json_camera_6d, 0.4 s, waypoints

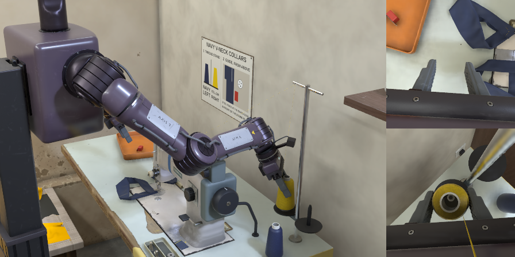R 301 193 1656, 50 84 22, -21 37 -91, 51. L -266 34 2060, 38 76 52, 47 32 -82, 45. Base. Camera 1724, -1 -93 -38
{"right": {"position": [0.301, 0.193, 1.656], "rotation": [0.841, -0.403, -0.360, -0.212, 0.367, -0.906], "gripper": 0.051}, "left": {"position": [-0.266, 0.034, 2.060], "rotation": [0.795, -0.559, 0.235, 0.470, 0.324, -0.821], "gripper": 0.045}, "base": [0.000, 0.000, 0.000]}

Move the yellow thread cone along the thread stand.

{"right": {"position": [0.303, 0.151, 1.638], "rotation": [0.845, -0.396, -0.359, -0.212, 0.368, -0.905], "gripper": 0.041}, "left": {"position": [-0.266, 0.034, 2.061], "rotation": [0.794, -0.563, 0.229, 0.470, 0.331, -0.819], "gripper": 0.045}, "base": [0.000, -0.001, 0.000]}
